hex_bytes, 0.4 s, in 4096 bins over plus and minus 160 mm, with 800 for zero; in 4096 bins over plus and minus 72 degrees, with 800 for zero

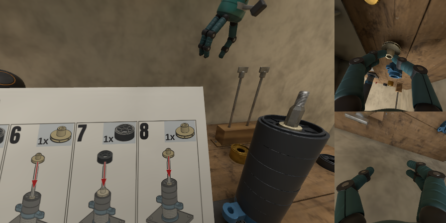R 159 -55 424, -20 92 32, -85 -1 -52, 73, tips 0 -46 145, 12 44 147, -12 44 147. L -256 235 226, 50 86 -11, -10 19 98, 18, tips 0 11 145, 12 -15 144, -12 -33 146. Base. Head -10 20. Camera 280, 0 35 94, 100 0 0

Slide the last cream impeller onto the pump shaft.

8008008008008008006B880080080080080080080080080047F6B85AF7BE7E8785FB0800800800800800800800800800800800800800800
